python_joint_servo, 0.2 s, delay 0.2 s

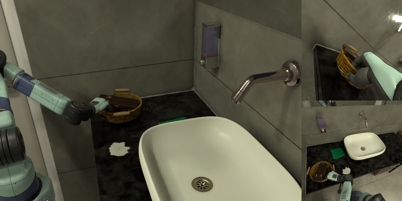R joints 39 -62 102 137 149 75 -114, 56 472 60, -5 50 -86, -7 86 50, 0, tips 17 40 123, 21 58 125, 3 50 125, -12 50 122, -27 52 109. Camera 829 -441 729, -44 77 -46, 88 47 -5
arm.servo_j([0.676, -1.084, 1.776, 2.386, 2.607, 1.312, -1.988])
arm.gripper.move(0.000)
arm.move_thumb(0.017, 0.040, 0.123)
arm.move_index(0.021, 0.058, 0.125)
arm.move_middle(0.003, 0.050, 0.125)
arm.move_ring(-0.012, 0.050, 0.122)
arm.move_little(-0.027, 0.052, 0.109)

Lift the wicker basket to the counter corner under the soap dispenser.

arm.servo_j([0.670, -1.048, 1.711, 2.366, 2.538, 1.297, -1.961])
arm.gripper.move(0.001)
arm.move_thumb(0.017, 0.069, 0.108)
arm.move_index(0.020, 0.041, 0.118)
arm.move_middle(0.004, 0.041, 0.120)
arm.move_ring(-0.012, 0.051, 0.122)
arm.move_little(-0.027, 0.050, 0.108)
